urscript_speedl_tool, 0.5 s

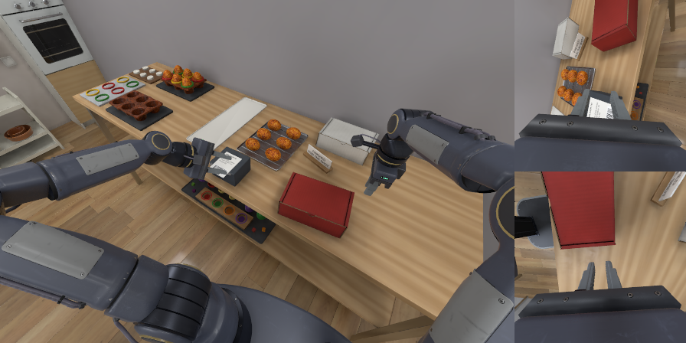R 331 504 381, 0 100 0, 42 0 91, 20. L -105 502 473, 68 64 36, -31 69 -65, 38. Base. Camera 1527, 0 75 66, 100 0 0

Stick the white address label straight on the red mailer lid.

speedl(in_tool([0.000, 0.000, 0.000, 0.00, 0.00, 0.00]), a=5) # right
rq_move(209) # right
speedl(in_tool([-0.092, 0.072, -0.083, 0.51, -0.45, 0.22]), a=5) # left
rq_move(167) # left
set_base([0.000, 0.000, 0.000])
